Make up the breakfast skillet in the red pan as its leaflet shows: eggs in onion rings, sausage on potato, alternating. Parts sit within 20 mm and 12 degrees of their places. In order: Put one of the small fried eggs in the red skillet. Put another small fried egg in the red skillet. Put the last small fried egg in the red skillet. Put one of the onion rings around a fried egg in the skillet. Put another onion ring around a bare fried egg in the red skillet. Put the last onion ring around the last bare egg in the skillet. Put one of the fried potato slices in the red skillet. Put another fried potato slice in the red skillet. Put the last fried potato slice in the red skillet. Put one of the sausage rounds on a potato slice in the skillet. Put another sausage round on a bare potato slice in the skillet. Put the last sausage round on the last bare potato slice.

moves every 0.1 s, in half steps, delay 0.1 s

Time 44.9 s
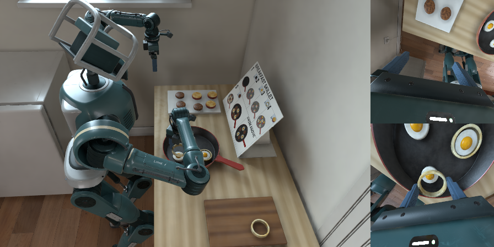C545 R502759457500600500590500455068e515704383 L469705550500600499516499401110e400663578

hold
hold
hold
R498526499
R498550499
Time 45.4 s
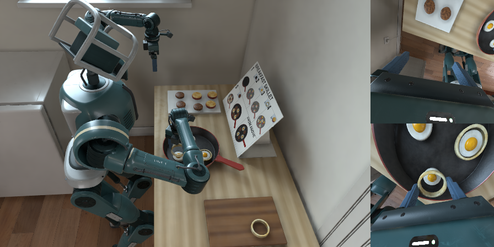C545 R502761458500600501590500455068e515706383 L469705550500600499516499401110e400663578

R498552499
R500538500
R500526500
R500516500
R502508501
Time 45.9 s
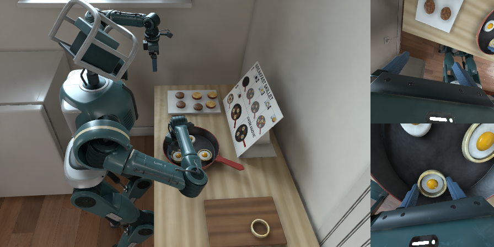C545 R501771458500600500590500456068e513710383 L469705550500600499516499401110e400663578

R502504501500500500514
R500504500500500500509
hold
hold
hold
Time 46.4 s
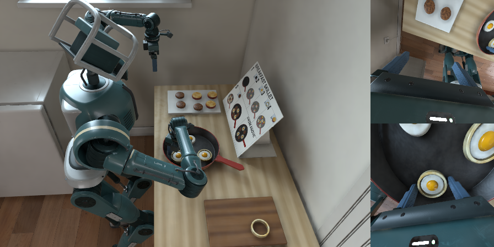C545 R501772458500600501590500456077e513711383 L469705550500600499516499401110e400663578

hold
R500482500 L510506510500504500465
R501462498 L519514522500510500500
R506442494 L532524537500514500500
R512432486500500500509 L542532544500516500500
R529438468 L552536546500518500500
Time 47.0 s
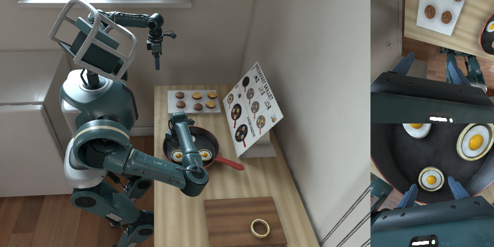C545 R503761456501600501589500455083e515705382 L475709557500600499507499400077e405667581

R545454449 L558538544502516501500
R558472434 L562544542502514501500e581638523
R567486425 L567552540500514500500e584628506
R573496419 L576554532501518498500e578584496
R577500417 L580556525503520499500e571550492
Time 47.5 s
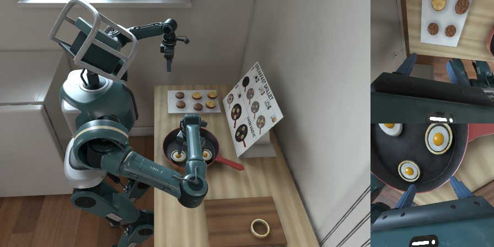C545 R518754439500600501590500456086e511699364 L492722568499600498492498400075e424694584

R578500415 L581560518503520499500e565530491
R578500415 L583564512503518499500e565532486
R579498413 L580568504501518498500
R579500413 L575572497501518498500
R578500415 L571576492501518498500
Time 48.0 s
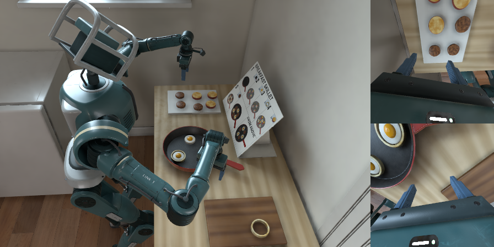C545 R536754419500600501590500456086e505696352 L511737570499600499477498403075e438702581

R578500415 L566578489501520498500
R578498415 L554578489501520498500
R579500413499500497500 L539570492501518498500
R578500415 L524558495501516498500
R578500415 L511540497501514498500
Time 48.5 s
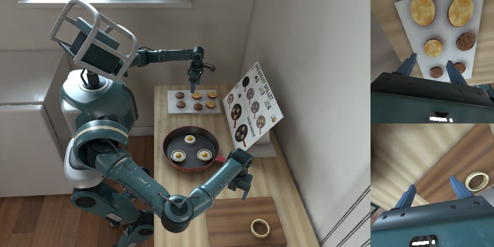C545 R559754394500600501590500456086e501694346 L525757568499600499460499408075e451712574

R578500415 L504524497501510498500
R578504415 L503510499
R571514423 L502504501500502500500
R558524438 L500500500
R540530458
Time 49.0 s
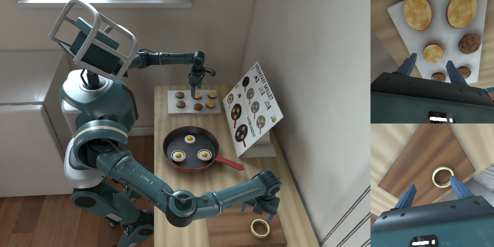C545 R577757373500600501590501456086e505695351 L526761567499600499455499411075e451713573

R524530477
R512524491
hold
R500504500
hold
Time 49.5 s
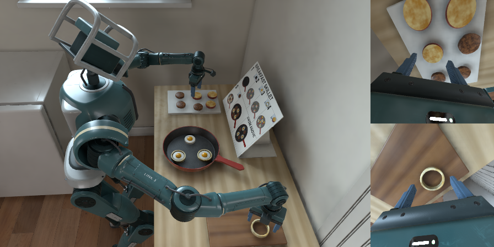C545 R580762370500600501590500456086e507697355 L525761567499600499455499411075e451713573

hold
R500520500
R500538500500500500488
R500540500
R500528500
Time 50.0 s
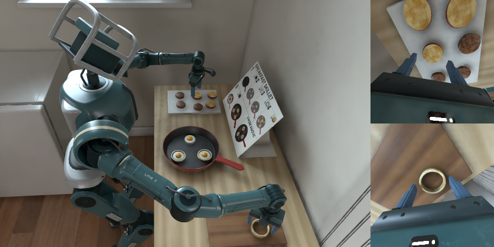C545 R580768370500600500590500456074e507699356 L525761567499600499455499411075e451713573

R500514500
hold
hold
R500500500500500500490
hold
hold
